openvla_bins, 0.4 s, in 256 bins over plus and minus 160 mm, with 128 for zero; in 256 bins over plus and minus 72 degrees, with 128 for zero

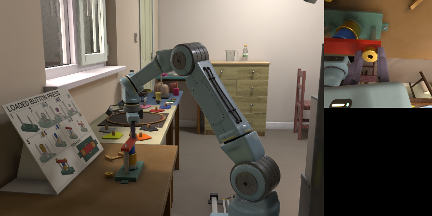R -118 99 1331, 0 98 19, -16 -19 97, 29. Camera 491, -1 -98 -19

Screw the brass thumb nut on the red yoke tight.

136 129 125 128 213 145 78
